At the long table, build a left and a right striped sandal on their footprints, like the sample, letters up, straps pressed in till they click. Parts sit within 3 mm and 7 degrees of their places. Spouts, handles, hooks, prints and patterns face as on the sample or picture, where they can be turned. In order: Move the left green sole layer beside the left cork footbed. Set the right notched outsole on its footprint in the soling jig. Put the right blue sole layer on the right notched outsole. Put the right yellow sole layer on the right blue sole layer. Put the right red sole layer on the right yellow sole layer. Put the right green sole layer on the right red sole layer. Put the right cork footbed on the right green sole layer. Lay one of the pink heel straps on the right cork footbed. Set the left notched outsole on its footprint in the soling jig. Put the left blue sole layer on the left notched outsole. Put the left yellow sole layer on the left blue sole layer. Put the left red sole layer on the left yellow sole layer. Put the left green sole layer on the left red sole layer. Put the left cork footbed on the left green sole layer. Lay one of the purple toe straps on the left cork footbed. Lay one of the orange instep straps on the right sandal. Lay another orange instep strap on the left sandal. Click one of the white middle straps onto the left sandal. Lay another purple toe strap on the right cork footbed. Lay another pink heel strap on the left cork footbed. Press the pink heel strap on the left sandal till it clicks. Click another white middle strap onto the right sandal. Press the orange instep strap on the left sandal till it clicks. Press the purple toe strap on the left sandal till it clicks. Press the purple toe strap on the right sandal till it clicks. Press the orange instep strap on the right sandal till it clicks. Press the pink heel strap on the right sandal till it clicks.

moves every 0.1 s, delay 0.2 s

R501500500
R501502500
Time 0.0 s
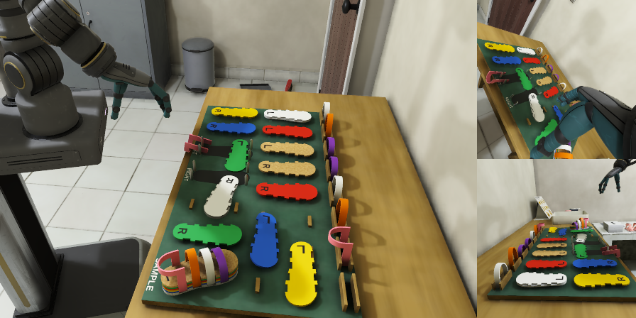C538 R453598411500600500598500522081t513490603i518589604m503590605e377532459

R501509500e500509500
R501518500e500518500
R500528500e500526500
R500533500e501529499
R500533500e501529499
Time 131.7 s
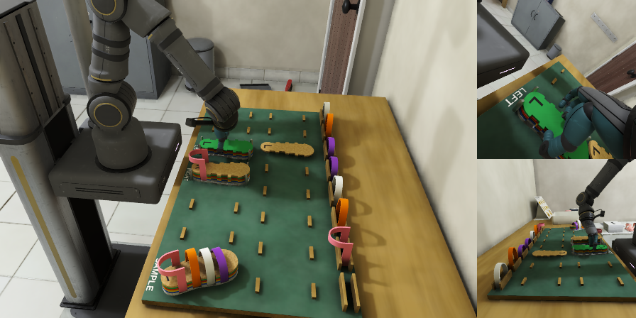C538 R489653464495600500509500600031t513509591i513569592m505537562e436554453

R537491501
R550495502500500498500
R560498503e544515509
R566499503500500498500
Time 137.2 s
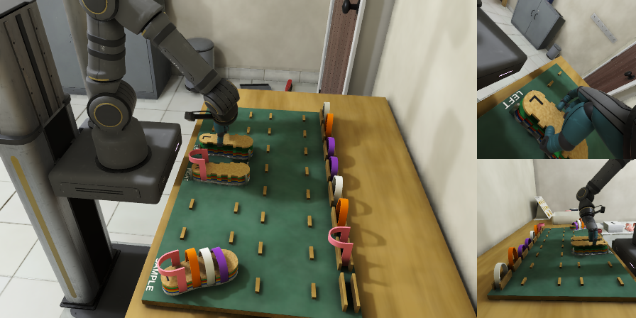C538 R489649464497600500509500600021t513515591i514562592m505537555e433553452

R500511500
R500511500
hold
hold
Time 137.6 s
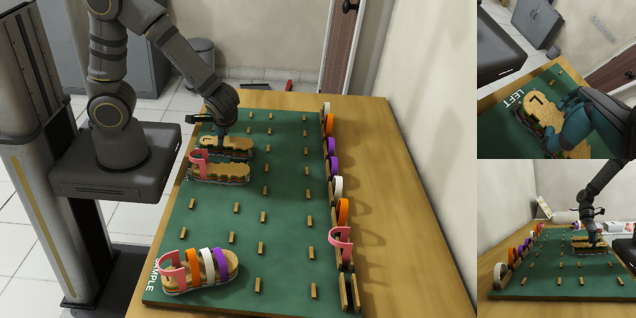C538 R489652464497600501509500600021t513515591i514562592m505537555e435554452

hold
hold
Rt501502499i500497499
Rt500501500i500499500
Rt500499500i500501500
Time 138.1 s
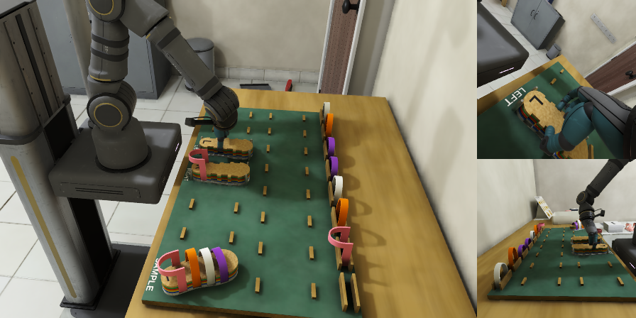C538 R489653464497600501509500600021t513515591i514562592m505537555e436554453

Rt499498500i500502500
Rt499497500i500503500
Rt499495500i499506500m500500502
Rm500500504
Rm500500505
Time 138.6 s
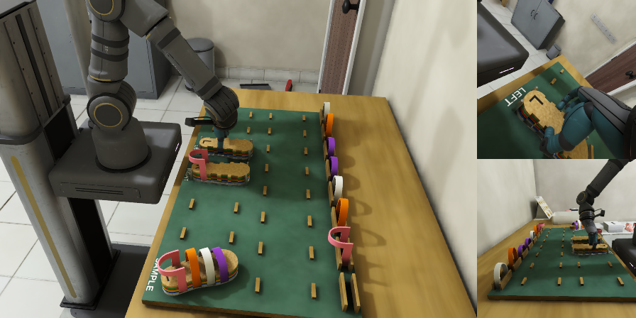C538 R489653464497600501509500600024t513514591i514564592m505537555e436554453

Rm500500505
hold
hold
R501498500m500500501
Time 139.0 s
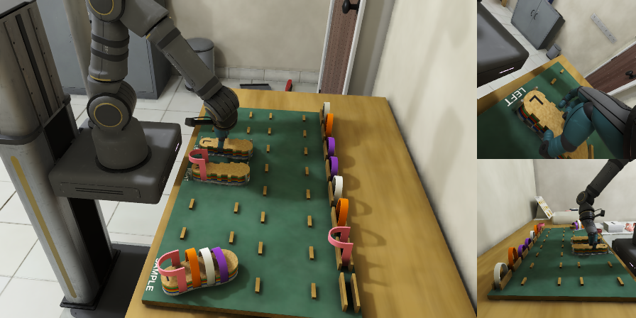C538 R489653464497600501509500600030t513510591i513569592m505537561e436554453

R501496500
R501492500
R500489499
R500487499
